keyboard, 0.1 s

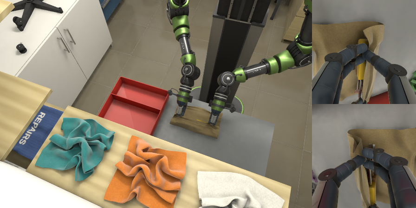R 42 1121 548, -14 93 -35, 35 37 86, 0, tips 0 -7 144, 12 5 145, -12 5 146. L 204 1121 494, -14 93 -34, -35 -37 -86, 0, tips 0 6 146, 12 -3 148, -12 -5 148. Base. Camera 1183, -7 88 48, 100 8 0

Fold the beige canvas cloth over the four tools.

L> s1 thumb 0 2 1 index 0 -3 1 middle 0 -3 1
